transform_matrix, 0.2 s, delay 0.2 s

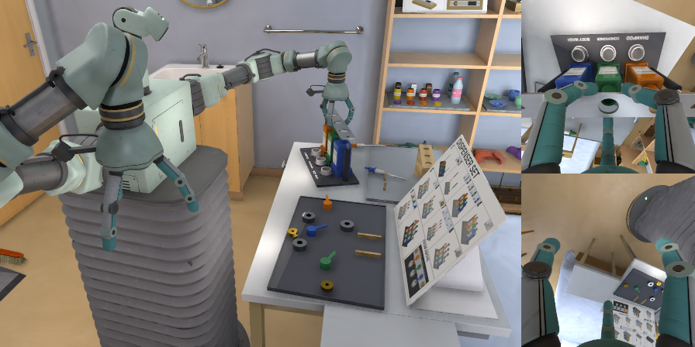R 279 -417 1175, 0 0 -100, 0 100 0, 142, tips 0 -82 147, 71 41 147, -71 41 147. L 447 544 979, 0 0 -100, -79 61 0, 52, tips 0 31 145, 24 -11 145, -38 -22 147. Base. Camera 634 -894 1537, -27 84 -47, 95 30 -2
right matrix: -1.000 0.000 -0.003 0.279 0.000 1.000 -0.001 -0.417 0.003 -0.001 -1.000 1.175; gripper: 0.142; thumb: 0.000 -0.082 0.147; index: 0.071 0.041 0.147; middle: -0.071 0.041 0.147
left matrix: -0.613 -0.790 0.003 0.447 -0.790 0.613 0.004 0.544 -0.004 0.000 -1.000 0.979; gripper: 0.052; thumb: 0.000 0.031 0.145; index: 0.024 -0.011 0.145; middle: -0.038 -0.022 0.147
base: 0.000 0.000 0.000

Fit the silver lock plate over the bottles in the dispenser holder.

right matrix: -1.000 0.000 -0.002 0.279 0.000 1.000 0.000 -0.417 0.002 0.000 -1.000 1.175
left matrix: -0.595 -0.804 0.010 0.446 -0.804 0.595 0.005 0.545 -0.010 -0.005 -1.000 0.968; gripper: 0.037; thumb: 0.000 0.028 0.145; index: 0.018 -0.012 0.143; middle: -0.028 -0.016 0.144
